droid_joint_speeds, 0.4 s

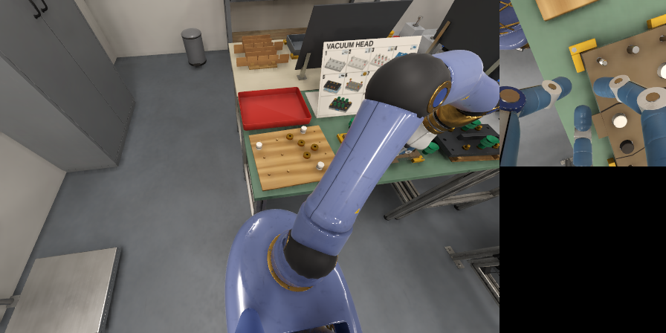R joints 30 31 -45 93 36 77 -37, 327 -368 119, 18 21 -96, 68 -73 -4, 25, tips 0 -21 147, 17 10 146, -18 10 146. Torso joints 444. Base. Head -9 57. Camera 9 140 635, 53 -8 -84, -15 -99 0

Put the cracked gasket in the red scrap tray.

[0.49, 0.32, -0.02, -0.19, 0.65, 0.40, 0.90, 0.82, 0.000, 0.000, 0.000, 0.000, 0.000, 0.000, 0.000, 0.000, 0.000, -0.001, 0.000, 0.000, 0.000, 0.00, 0.00]
